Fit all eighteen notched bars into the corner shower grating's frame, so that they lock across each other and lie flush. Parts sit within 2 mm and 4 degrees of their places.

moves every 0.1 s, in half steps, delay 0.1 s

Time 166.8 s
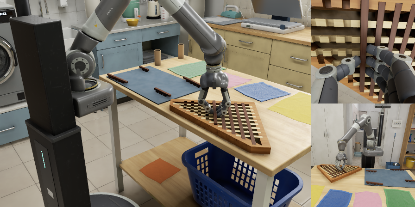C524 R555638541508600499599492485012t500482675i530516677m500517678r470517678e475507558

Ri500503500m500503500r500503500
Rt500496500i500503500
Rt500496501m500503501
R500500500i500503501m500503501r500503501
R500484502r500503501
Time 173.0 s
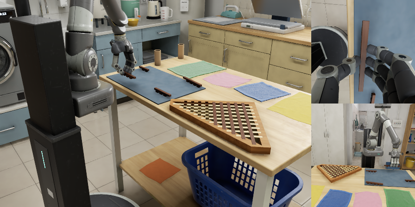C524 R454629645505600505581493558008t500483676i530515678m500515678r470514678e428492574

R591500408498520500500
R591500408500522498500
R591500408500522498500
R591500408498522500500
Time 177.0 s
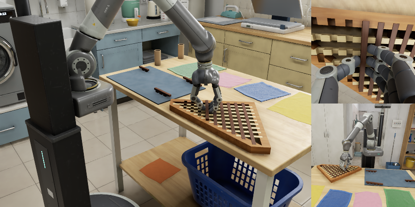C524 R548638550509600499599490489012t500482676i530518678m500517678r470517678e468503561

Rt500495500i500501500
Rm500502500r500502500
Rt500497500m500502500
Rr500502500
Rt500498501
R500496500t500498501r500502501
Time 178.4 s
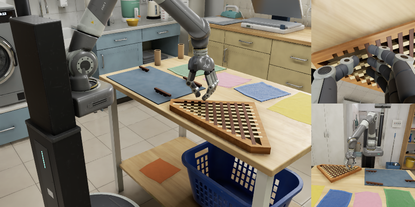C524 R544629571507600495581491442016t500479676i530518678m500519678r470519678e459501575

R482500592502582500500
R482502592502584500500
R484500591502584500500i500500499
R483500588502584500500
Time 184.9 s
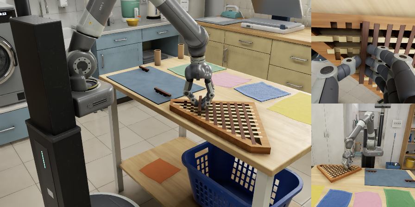C524 R541634551509600499599491487008t500484675i530516677m500515678r470514678e461499560

hold
R500504500500498500500
R498510500
R498512500500498500500
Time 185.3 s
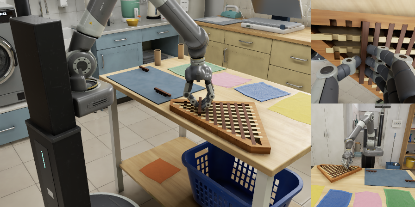C524 R540635551509600499599491488008t500484675i530516677m500515678r470514678e462499560

R500510502
R500510502
R500508500
R500506500
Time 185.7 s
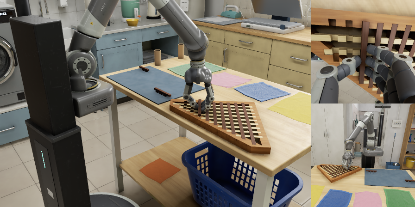C524 R540637551509600499599491489008t500484675i530516677m500515678r470514678e463500560

R500504500
R500504500
hold
hold
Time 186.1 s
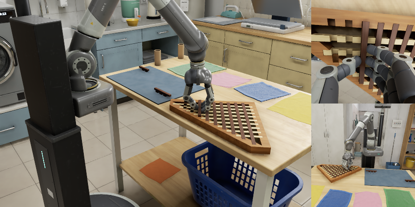C524 R540638551509600499599491489008t500484675i530515677m500515678r470514678e464500561

Rt500509497i500495499m500494498r500495499
R500500500t500503499i500498500m500498500r500498500
Rt500499500i500501500m500501500r500501500
Rt500498500i500502500m500502500r500502500
Rt500497500i500504500m500503500r500504500
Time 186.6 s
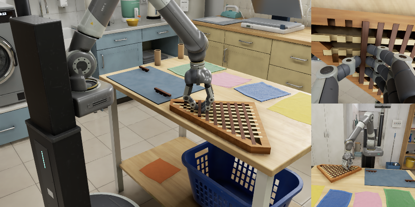C524 R540638551509600499599491489010t500482676i530516678m500516678r470515678e464500561

Rt500497500m500503500
Ri500502500
Rt500497500i500500499r500502500
Rm500502500
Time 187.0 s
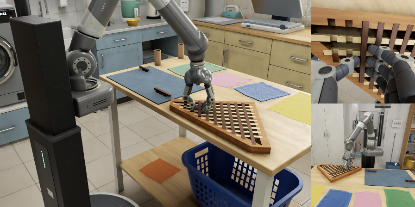C524 R540638551509600499599491489016t500479675i530518677m500518678r470518678e464500561

hold
Rr500502500
R500500500m500502500
R500496502
R497480504m500502500r500502500
R492462511500496500500r500501500
R474460537500488500500i500501501
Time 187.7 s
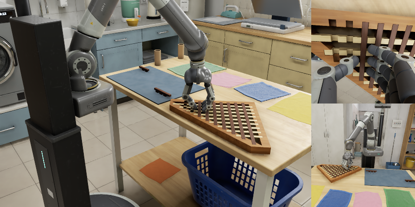C524 R540635552509600499599491489019t500478675i530518677m500520678r470520678e460499560

R456470564500482502500t500501500i500500501m500498500r500498500
R440484588500472502500t500502500i500501501m500499500r500499500
R430494603500462502500i500499500m500498500r500498500
R425498608500456502500t500503499r500499500
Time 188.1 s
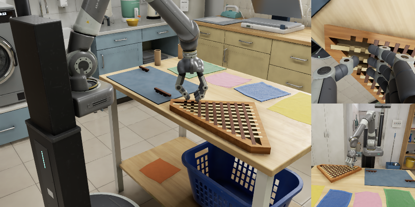C524 R529629568508600500599492507017t500479675i530519678m500519678r470519678e449494561

R425500610500452502500t500500501i500499500
R425500608500454502500t500502500i500499500m500499500
R427500606502456502500t500498500i500501500m500501500r500501500
R430506601502462502500t500499500i500500501m500499500r500500501
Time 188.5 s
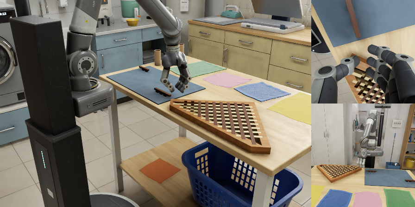C524 R512629592507600502591492541014t500481676i530518678m500518678r470518678e441492563

R438516590500468502500
R458526564502480500500i500499500m500499500
R476532537502490500500r500499500
R490520515
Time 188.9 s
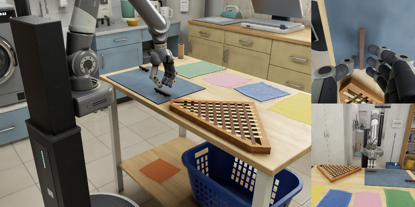C524 R501633609506600504580493559015t500480675i530518678m500518678r470519678e441493568

R497506504
hold
hold
R498510500
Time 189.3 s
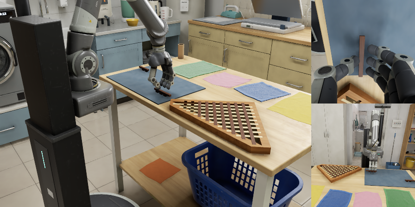C524 R500635610506600504580493560015t500480675i530518678m500518678r470518678e441493568

R496520499500498502500
R498522498
R502518500
R500514500
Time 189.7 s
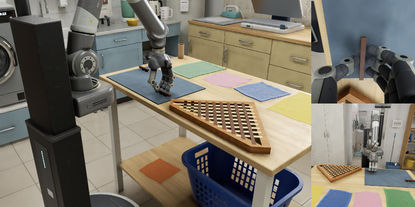C524 R499639610505600504579494561015t500480675i530518678m500518678r470518678e444495571

R500510500t500503500i500496500m500496500r500495499
R500506500t500504500r500494499
Ri500495500m500496500r500494500
Rt500499500i500495500m500495500r500499500
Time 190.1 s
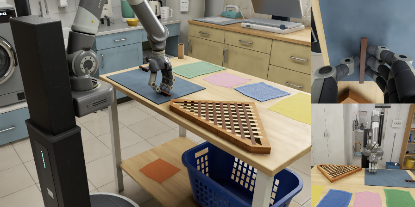C524 R499641610505600504579493561011t500481676i530515678m500515678r470515678e445495572

Rt500504498i500498499m500498499r500499499
Rt500510496i500496498m500496498r500496498
Rt500515494i500495497m500495497r500493497
hold
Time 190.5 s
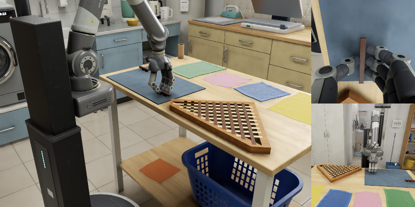C524 R499641610505600504579493561009t500482675i530514678m500514678r470514678e445495572

Ri500494498m500494498
Rm500493498
hold
R500496500
